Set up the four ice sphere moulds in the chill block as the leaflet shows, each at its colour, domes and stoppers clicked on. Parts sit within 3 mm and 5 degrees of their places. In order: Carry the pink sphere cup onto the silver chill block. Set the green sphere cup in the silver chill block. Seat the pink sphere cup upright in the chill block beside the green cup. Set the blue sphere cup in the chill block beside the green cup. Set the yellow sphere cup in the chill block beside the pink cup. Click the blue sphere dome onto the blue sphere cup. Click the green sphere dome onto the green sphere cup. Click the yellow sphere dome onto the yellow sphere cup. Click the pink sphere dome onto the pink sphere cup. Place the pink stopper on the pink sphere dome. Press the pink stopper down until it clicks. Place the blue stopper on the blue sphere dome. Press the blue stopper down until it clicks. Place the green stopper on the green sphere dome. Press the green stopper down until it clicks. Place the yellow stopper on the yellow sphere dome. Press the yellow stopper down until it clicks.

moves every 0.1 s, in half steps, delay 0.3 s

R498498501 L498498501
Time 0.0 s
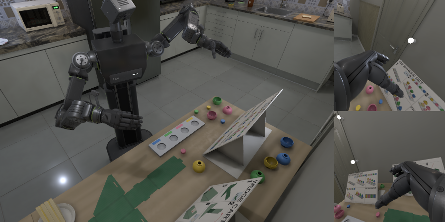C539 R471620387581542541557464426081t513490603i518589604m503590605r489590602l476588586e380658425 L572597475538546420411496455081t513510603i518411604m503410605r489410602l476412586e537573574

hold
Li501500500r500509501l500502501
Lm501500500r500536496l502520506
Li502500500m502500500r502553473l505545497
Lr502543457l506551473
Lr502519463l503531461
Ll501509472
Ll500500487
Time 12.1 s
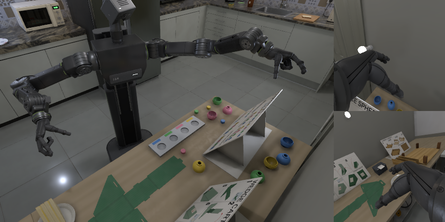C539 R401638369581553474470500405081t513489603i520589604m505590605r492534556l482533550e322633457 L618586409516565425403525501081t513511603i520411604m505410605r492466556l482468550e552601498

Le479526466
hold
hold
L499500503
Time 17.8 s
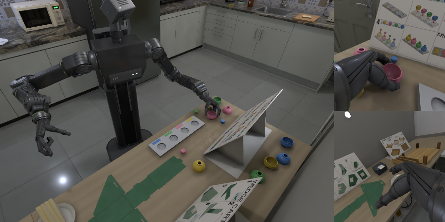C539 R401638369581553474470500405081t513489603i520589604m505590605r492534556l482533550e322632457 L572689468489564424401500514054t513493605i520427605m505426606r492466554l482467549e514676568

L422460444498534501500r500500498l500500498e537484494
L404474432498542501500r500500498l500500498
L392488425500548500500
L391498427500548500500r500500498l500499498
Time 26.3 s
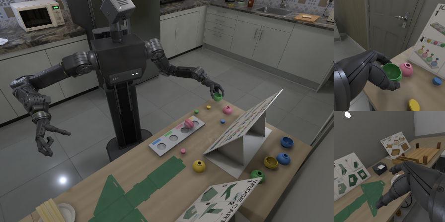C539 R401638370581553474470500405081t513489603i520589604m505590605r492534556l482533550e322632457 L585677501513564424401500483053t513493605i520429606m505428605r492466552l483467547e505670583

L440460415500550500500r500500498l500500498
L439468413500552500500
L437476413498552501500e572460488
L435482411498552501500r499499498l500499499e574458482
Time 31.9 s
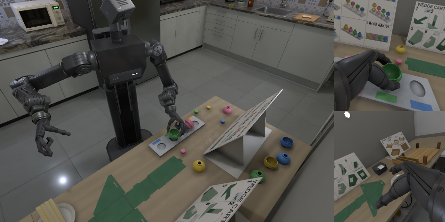C539 R400638369581553474470500405081t513489603i520589604m505590605r492534556l482533550e322632457 L512684424475566429405499532052t513493605i520429605m505428605r491465548l482466543e510686531

Lt500495500i500502500m500502500
Lt500501500i500499500m500499500r500501500l500501500
Lt500501500i500499500m500499500r500501500l500501500
L502496503t500501500i500498500m500498500
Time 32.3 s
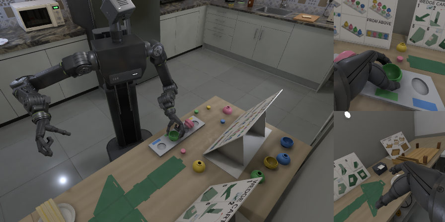C539 R401638369581553474470500405081t513489603i520589604m505590605r492534556l482533550e322632457 L512687424476567430405499532053t513494605i520429605m505428605r491465548l482466543e510686533

L503478508t500502500i500498500m500498500
L506456513t500503500i500497500m500497500
L514436517497510502500t500508500i500491500m500492500r500500503l500500502
L525426519492520503500t500508500i500490500m500491500l501500503e562474509
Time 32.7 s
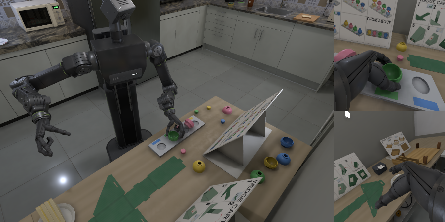C539 R401638369581553474470500405081t513489603i520589604m505590605r492534556l482533550e322632457 L512687424476567430405499532058t513496605i520426605m505425605r491466548l482467543e510686533

L544430519489532505500
L562442516486540504500r500500504l501500504
L577460511484544506500i499500500
L586478510486546507500t499501500r500500504l500500503
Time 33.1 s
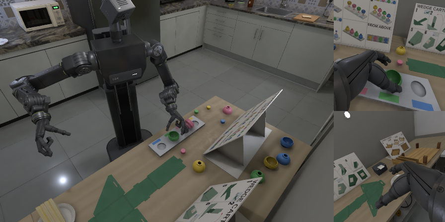C539 R400638369581553474470500405081t513489603i520589604m505590605r492534556l482533550e322633457 L515678426471565430407499537075t513504605i521417605m505417605r492466550l482467546e518683534

L589496508487546509500r500500502
L589508508487544509500
L581516506487536509500
L568518508488526508500
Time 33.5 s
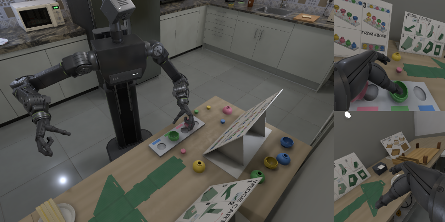C539 R401638369581553474470500405081t513489603i520589604m505590605r492534556l482533550e322633457 L526672428452559435420499559078t513506605i520416605m505416605r492466555l482467549e535672542

L545514506492516506500
L525506505
hold
hold
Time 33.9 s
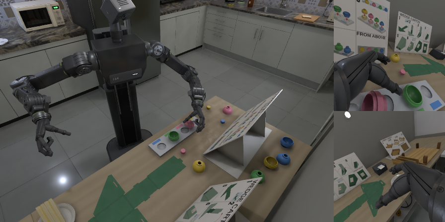C539 R401638369581553474470500405081t513489603i520589604m505590605r492534556l482533550e322633457 L538675429435552444434500575078t512506605i520416605m505416605r492466555l482467550e545660546

hold
hold
L496496522
L491492544
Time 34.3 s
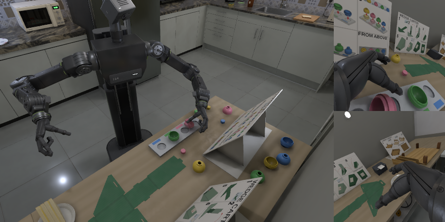C539 R401638369581553474470500405081t513489603i520589604m505590605r492534556l482533550e322633457 L539675429435551444435500576078t512506605i520416605m505416605r492466555l482467550e546659546

L487496574502502499500
L482508589
L481528580
L485546560501504502500
L492554534
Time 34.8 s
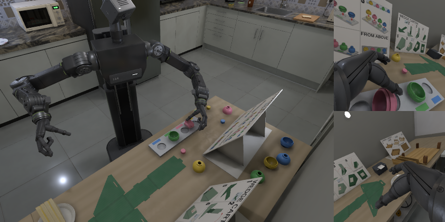C539 R401638369581553474470500405081t513489603i520589604m505590605r492534556l482533550e322633457 L538674436435551444435500576078t512506605i520416605m505416605r492466555l482467550e547654555

L497550517t500498500i500503500m500503500
L499536506t500492500i500508500m500508500
Lt500489500i500511500m500512500
Lt500490500i500511500m500512500
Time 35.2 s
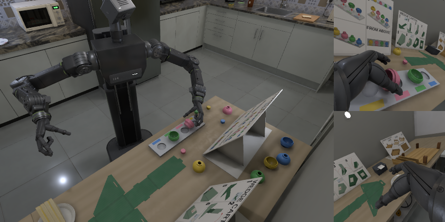C539 R401638369581553474470500405081t513489603i520589604m505590605r492534556l482533550e322632457 L536682446434551446436499577076t512506605i520417606m505416605r492466555l482467550e546652562

L499502503t500490500i500511500m500511500
Lt500501500i500499500m500502500
L499498503t500494500i500501500m500501500
L499482503t500485500i500504500m500504499r500500498l500500498
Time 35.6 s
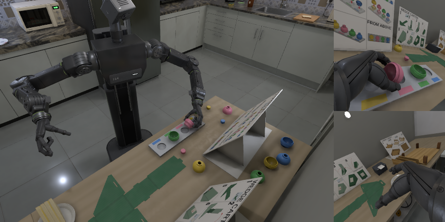C539 R401638370581553474470500405081t513489603i520589604m505590605r492534556l482533550e322632457 L536685446434551446437499577055t512496605i520429606m505429605r492466555l482467550e545653561

L498466501t501480498i499508499m500508498
L500462500502502496500r500500498l501500498
L502468499504504492500t501482498i499510499m500510498r500500498l501500498
L505480497510510483500r500500498
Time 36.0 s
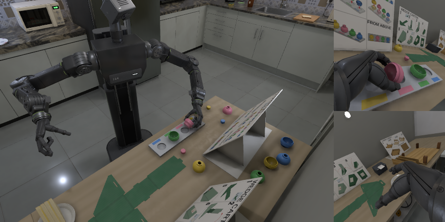C539 R401638369581553474470500405081t513489603i520589604m505590605r492534556l482533550e322632457 L536684446434552446437499577054t512494605i520428606m505428605r492466554l482467549e546652562

L507490496518514476500r500500498l500500498
L506494494523520470500r500500498l500500498
L504496495524522467500
L502496496523522463500r500500498l500500498
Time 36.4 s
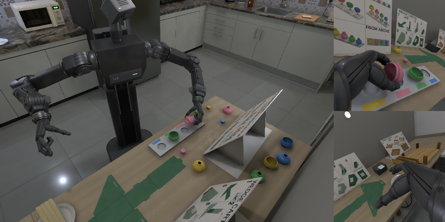C539 R401638370581553474470500405081t513489603i520589604m505590605r492534556l482533550e322632457 L537679445436559451440500580053t512494605i520428605m505429605r492466551l482467546e548649560

L501496497522522461500
L501496497521522459500
L501496497521524459500r500499499l500499499
L499498496519524461500
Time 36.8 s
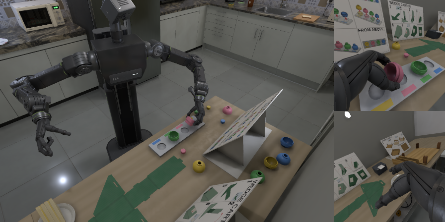C539 R401638369581553474470500405081t513489603i520589604m505590605r492534556l482533550e322633457 L537679445443574466449500586053t512494605i520428605m505429605r492466549l482467544e551647555

L499498496518524459500
L498498497515522458500
L499498498515522458500r500499499l500499499
L497498499514522457500
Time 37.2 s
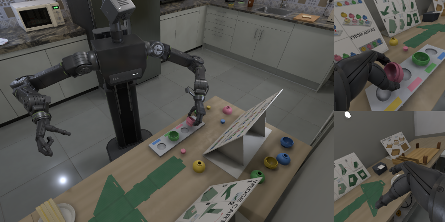C539 R401638369581553474470500405081t513489603i520589604m505590605r492534556l482533550e322633457 L538680444458589482461500592053t512494605i520428605m505429605r492465548l482466543e553647548

L497498499513522458500
L496498498510522457500
L496498498509522460500
L497500499507520464500
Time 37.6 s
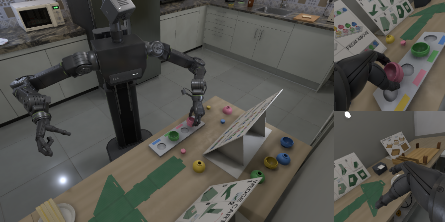C539 R401638369581553474470500405081t513489603i520589604m505590605r492534556l482533550e322633457 L538680444479598494473500596053t512494605i520428605m505429605r492465547l482465542e554647543

L500500500506516469500
L500500500
hold
hold
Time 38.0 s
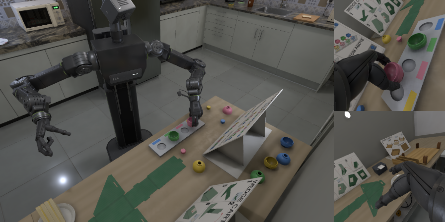C539 R401638369581553474470500405081t513489603i520589604m505590605r492534556l482533550e322633457 L539680444501600500485500599053t512494605i520428605m505429605r492465547l482465542e554647539

hold
L480500492499500496500
L461500481498500494500e495512465
L442506471500502493500e497508449
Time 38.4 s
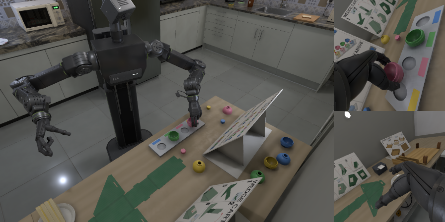C539 R401638369581553474470500405081t513489603i520589604m505590605r492534556l482533550e322633457 L539680444507600501487500599053t512494605i520428605m505429605r492465547l482465542e554648538

L440512468500502493500e499500445
L456520477e497502459
L475524488e496504479
L489524498
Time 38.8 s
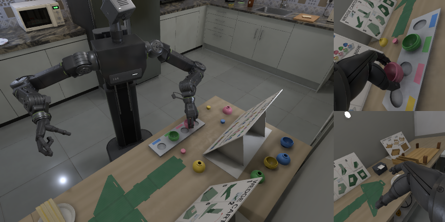C539 R401638369581553474470500405081t513489603i520589604m505590605r492534556l482533550e322633457 L530682439511599501488501599053t512494605i520428605m505429605r492465547l482465542e553649531

L497522502
L499520503
L501518502t501487499i499507500m500507499
Lt500495500i500502500m500502500
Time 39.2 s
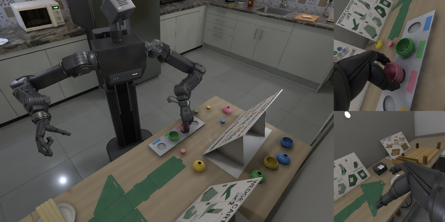C539 R401638369581553474470500405081t513489603i520589604m505590605r492534556l482533550e322632457 L528685438512599501488501599053t512494605i520428605m505429605r492465547l482465542e552650529

Lt500501500i500499500m500499500
Lt500501500i500499500m500499500
L501496502t500501500i500498500m500498500
L505478504t500502500i500498500m500498500
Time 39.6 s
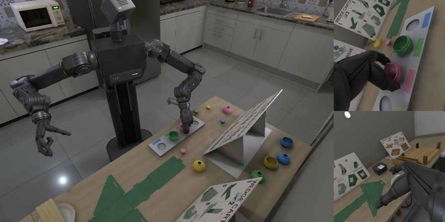C539 R401638369581553474470500405081t513489603i520589604m505590605r492534556l482533550e322632457 L528687438512599501488501599055t512495604i520427605m505428605r492465547l482465542e552651529

L509456503498498501500t500502500i500497500m500497500
L512440497497494509500t500507500i500492500m500492500r500500502l500501503e517468493
L509436489496490519500t500508500i500491500m500491500r500501503e519460489
L507440478494486531500m500493500r500503504l501502505
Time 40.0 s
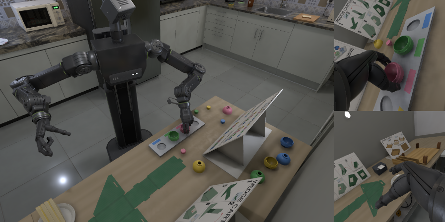C539 R401638369581553474470500405081t513489603i520589604m505590605r492534556l482533550e322632457 L529685438512599500488501599060t512497604i520425605m505425605r492465547l482465542e553650529

L504446473494482538500r500501505l500501502
L499452469492478542500l500500501
L497456466488478544500r500499503l500500501
L495460465487478542500r500500502
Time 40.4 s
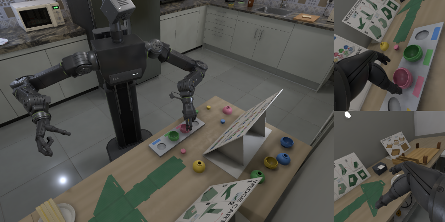C539 R401638369581553474470500405081t513489603i520589604m505590605r492534556l482533550e322633457 L530674434495600498480501598077t512505604i520416605m505416605r492467553l482467547e555644528

L494462463486478543500
L493464461485478542500l500500501
L492466462483478543500l500500501
L489468462482478541500l501500502
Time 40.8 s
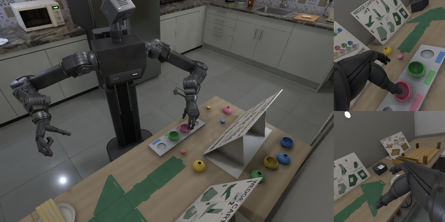C539 R401638369581553474470500405081t513489603i520589604m505590605r492534556l482533550e322633457 L528668428474596491469501595077t512505604i520416605m505416605r492466555l482467548e554645525

L492468462479476541500
L490468461478476539500l500500501
L490470463478478539500
L490468463477478537500
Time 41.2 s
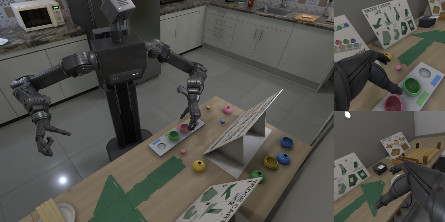C539 R401638369581553474470500405081t513489603i520589604m505590605r492534556l482533550e322633457 L526662420452584476455500589077t512505604i520416605m505416605r492466555l482467550e553648523

L491470465476480536500
L490470468480482531500
L492474474482484524500
L493482483488490515500
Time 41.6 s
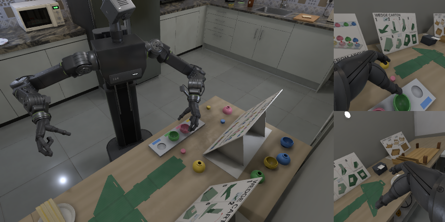C539 R401638369581553474470500405081t513489603i520589604m505590605r492534556l482533550e322633457 L524657414441571461446500584077t512505604i520416605m505416605r492466555l482467550e550653521

L497488492
hold
hold
hold
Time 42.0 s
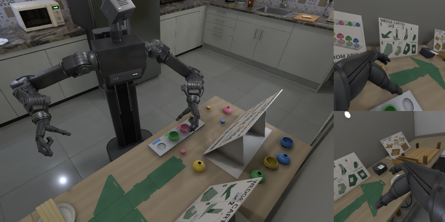C539 R401638369581553474470500405081t513489603i520589604m505590605r492534556l482533550e322633457 L523653410437561452440500580077t512505604i520416605m505416605r492466555l482467550e548655520

hold
B499503498
B497508496
B495513492
B492519489
B490525485
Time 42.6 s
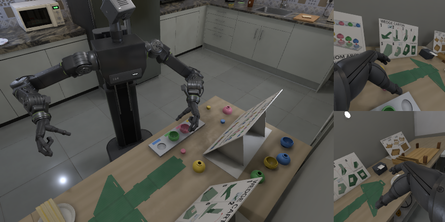C539 R400638370581553474469500405081t513489603i520589604m505590605r492534556l482533550e323633459 L523653410436561453440500580077t512505604i520416605m505416605r492466555l482467550e549655520

B488531482
B487535479
B485540477
B483545474
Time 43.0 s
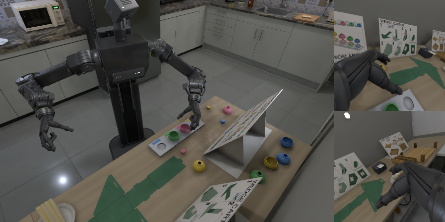C539 R401638378580553471466500406081t513489603i520589604m505590605r492534556l482533550e327633471 L525653414435561455443501582077t512505604i520416605m505416605r492466555l482467550e555655523

B481550471
B480554469
B479558467
B478561464
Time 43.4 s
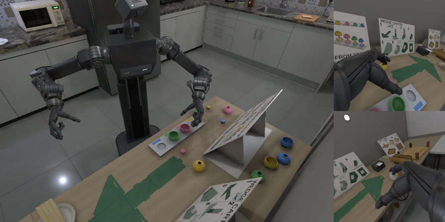C539 R403638394577553466460500409081t513489603i520589604m505590605r492534556l482533550e337633493 L529653421432561459449500586077t512505604i520416605m505416605r492466555l482467550e568655528

B477564462
B476566461
B475568461
B475570460
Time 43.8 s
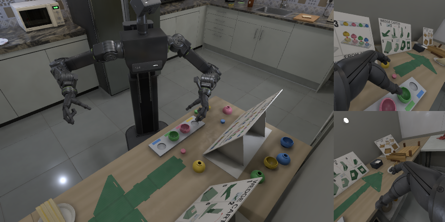C539 R409638416574553458451500413081t513489603i520589604m505590605r492534556l482533550e353633522 L537653431428561466458501591077t512505604i520416605m505416605r492466555l482467550e586655533

B474572459
B474572458
L503500502 B474572458
B474572458
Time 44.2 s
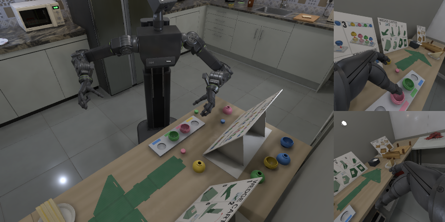C539 R418638441568553450441500419081t513489603i520589604m505590605r492534556l482533550e375633553 L546653441425561475469501595077t512505604i520416605m505416605r492466555l482467550e608655537

B474572458
B475570459
B476568460
B476566462
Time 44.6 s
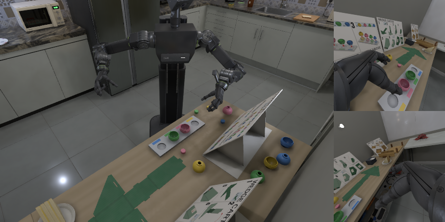C539 R432638469561553441430500428081t513489603i520589604m505590605r492534556l482533550e401633583 L559653451422561486482501598077t512505604i520416605m505416605r492466555l482467550e630655538

B477564463
B478561465
B479557467
B480553469
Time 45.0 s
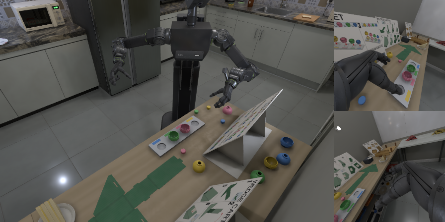C539 R444638488555553435424500436081t513489603i520589604m505590605r492534556l482533550e428632607 L569653457421561493492500600077t512505604i520416605m505416605r492466555l482467550e651655536

B482549471
B483545474
B485540477
B487535479
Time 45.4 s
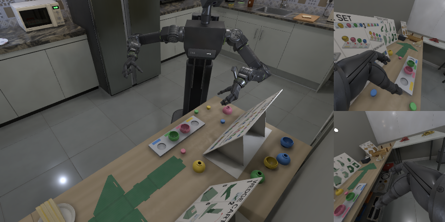C539 R460638507547553430417500444081t513489603i520589604m505590605r492534556l482533550e453632624 L581653463421561502503501600077t512505604i520416605m505416605r492466555l482467550e668655533

B489530482
B490525486
B492519489
B495513492
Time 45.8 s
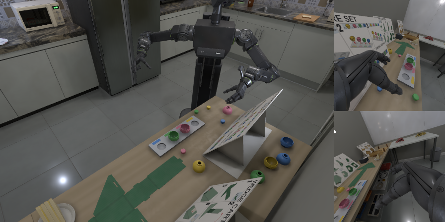C539 R469638516543553427414500449081t513489603i520589604m505590605r492534556l482533550e470632634 L587653465421561506508501600077t512505604i520416605m505416605r492466555l482467550e679655530

B498507496
hold
hold
hold
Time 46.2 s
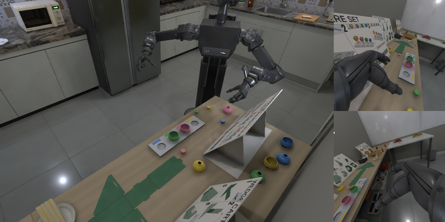C539 R474638520541553426413500451081t513489603i520589604m505590605r492534556l482533550e477632638 L591653466421561509511501599077t512505604i520416605m505416605r492466555l482467550e683655529

hold
hold
hold
hold
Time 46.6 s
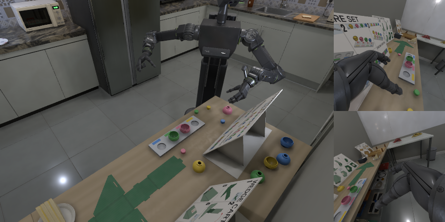C539 R473638520541553426413500451081t513489603i520589604m505590605r492534556l482533550e477633638 L590653466421561509511501599077t512505604i520416605m505416605r492466555l482467550e684655529

hold
hold
hold
L520490511500496500500
L542482524500492500500
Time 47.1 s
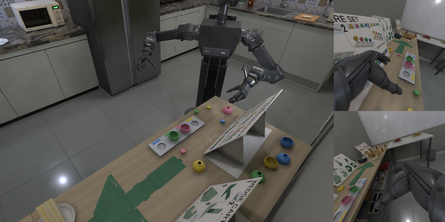C539 R473638520541553426413500451081t513489603i520589604m505590605r492534556l482533550e477633638 L590653466421561509511501599077t512505604i520416605m505416605r492466555l482467550e684655529

L571470539500486500500
L593460550500480502500
L610452556500476502500
L616450559500476502500
L620448558500476502500
